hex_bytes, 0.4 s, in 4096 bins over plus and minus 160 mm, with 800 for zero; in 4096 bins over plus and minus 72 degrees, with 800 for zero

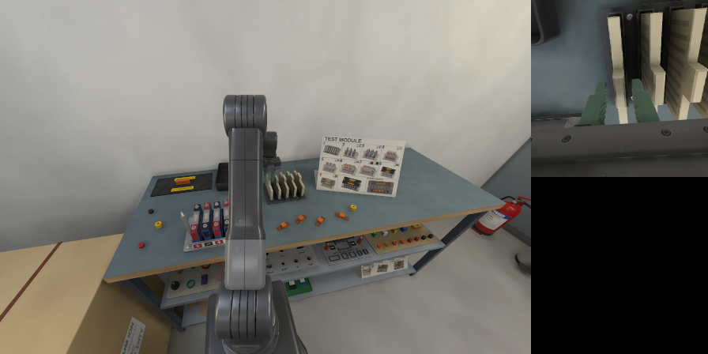R 17 582 725, 0 100 0, 98 0 20, 28. Base. Head -11 38. Camera 684, 0 62 79, 100 0 0

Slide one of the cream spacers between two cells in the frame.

8047F58018017FB800EF0800800800800800
